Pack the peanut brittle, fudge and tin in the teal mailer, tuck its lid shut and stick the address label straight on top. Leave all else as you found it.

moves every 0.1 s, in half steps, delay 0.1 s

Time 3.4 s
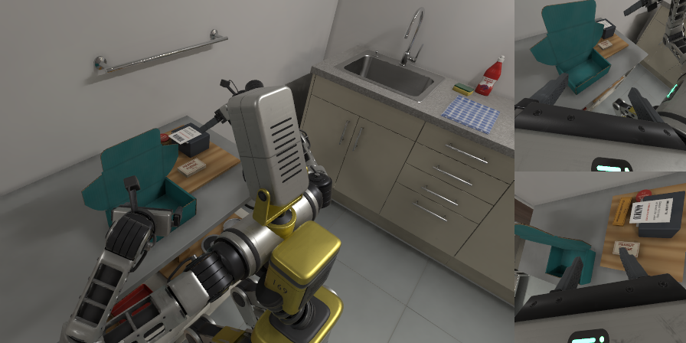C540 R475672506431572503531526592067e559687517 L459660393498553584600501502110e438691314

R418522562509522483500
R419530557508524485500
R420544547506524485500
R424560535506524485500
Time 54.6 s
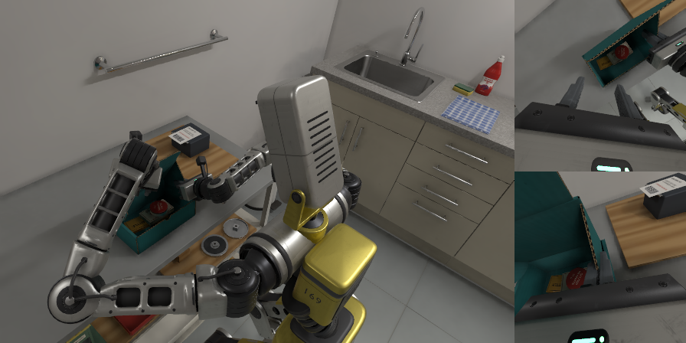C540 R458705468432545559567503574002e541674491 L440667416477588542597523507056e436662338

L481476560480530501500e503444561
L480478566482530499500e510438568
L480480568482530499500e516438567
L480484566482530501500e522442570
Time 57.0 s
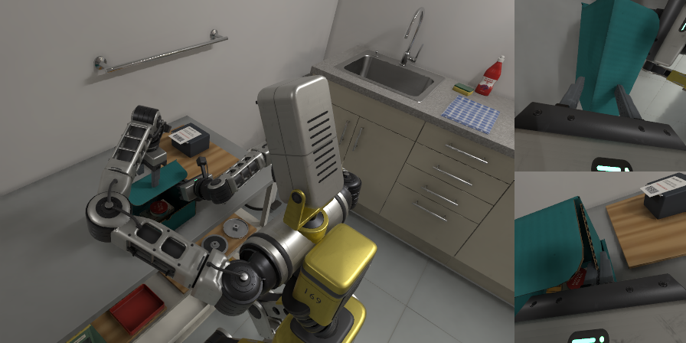C540 R458705468432544558567504575002e541675491 L441684444493600506578509438056e442646371

L489524506498500500500
L491524505496500497500
L491522505496500497491
L493518505498500498500
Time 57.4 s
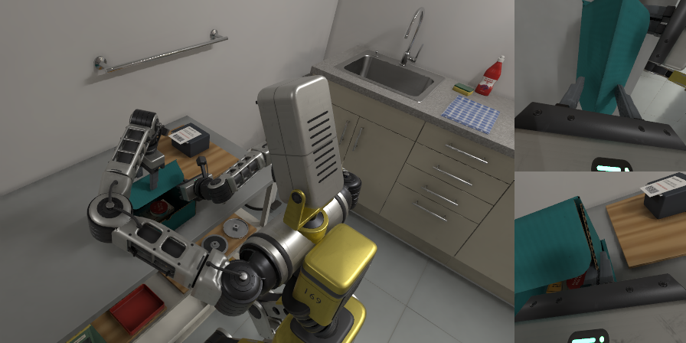C540 R458705468432545558567504575002e541674491 L439688445495600504578507438056e442648372

L493514505500500498500
hold
L498506502
L498504502500500502492
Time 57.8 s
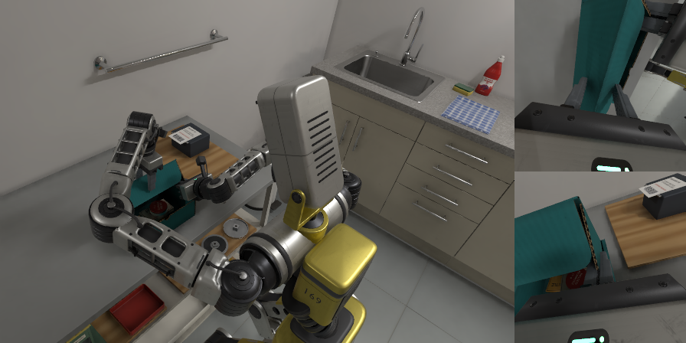C540 R458705468433545559567503574002e540674491 L438690446497600503578505438047e442649373

hold
hold
hold
R500502498498500500526
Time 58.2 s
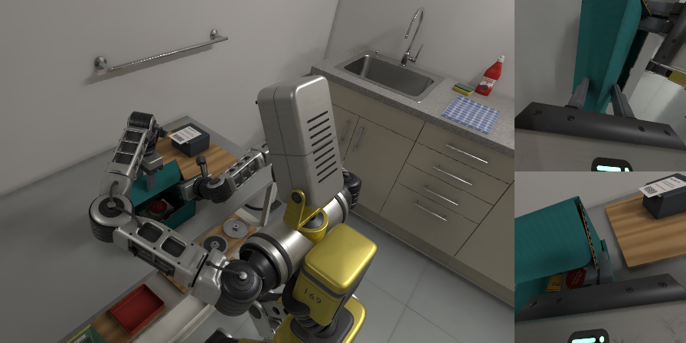C540 R458705468433545559567503574002e540674491 L438690446496600503578505437040e442649373

hold
hold
hold
R509498493e500490502
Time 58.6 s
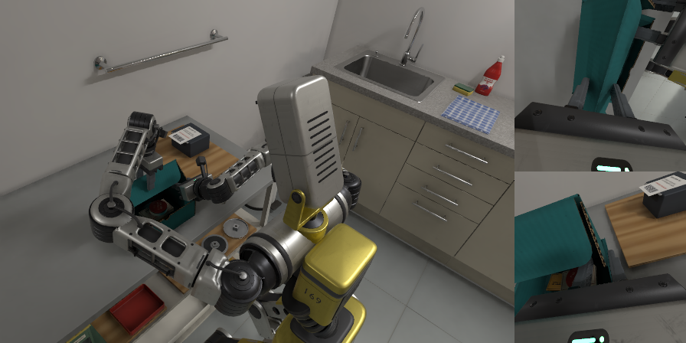C540 R458706468433545559567504574028e540674491 L438690446496600503578505437040e442649373

R525496480e496482499
R541494482e503466507
R554492502e518448517
R558488533500498498500e548438533 L502506498502500502500
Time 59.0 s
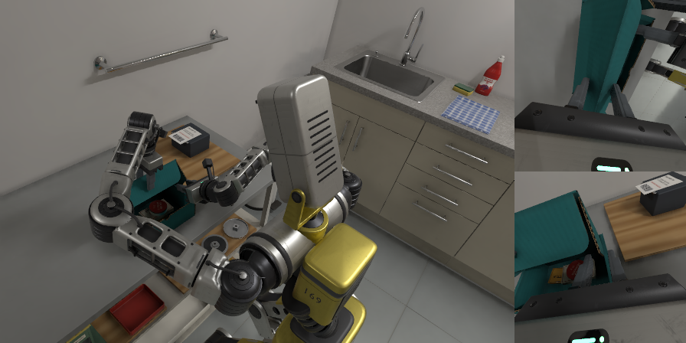C540 R465704465433545559567504574028e540670492 L438690446496600503578505437040e442649373

R553480565501494496500e584444549 L507510495507500509500
R541478575499490496500e600460547 L512518490512500516500
R525478562499488496500e592478536 L516526486519500523500
R511484536499490496500e556488517 L518530485522500528500
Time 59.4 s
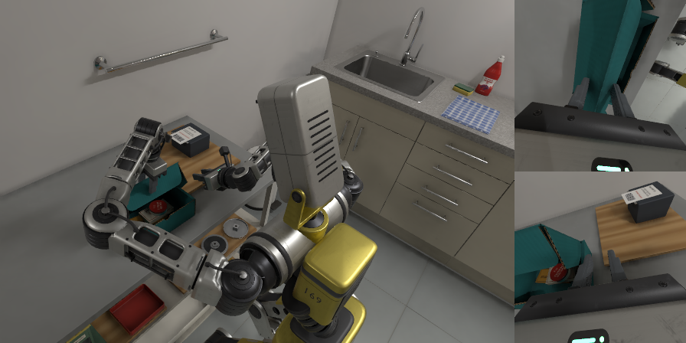C540 R476700477431547555563503578028e556659500 L440693444487599510577517438040e441649369

R504492515 L518534485522500530500
R501498504500500500500 L516534486520500527500
L514534488518500525500
R498500500 L511532492519500523500
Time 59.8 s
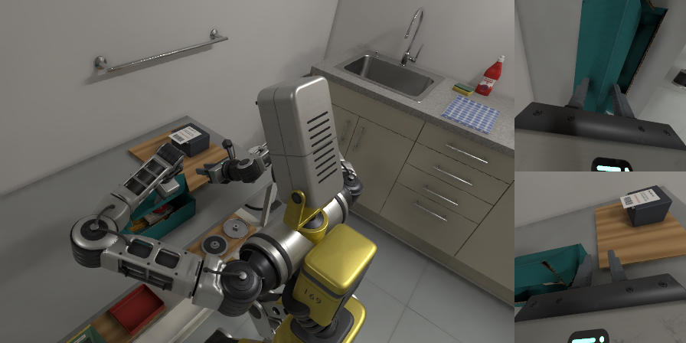C540 R477699480430548552561502580028e564657503 L444699441466590527570543443040e438652359

L509530493517500523500e496512487
L507528493515500520500e497510491
L505528495515500518500e499514496
L507522493
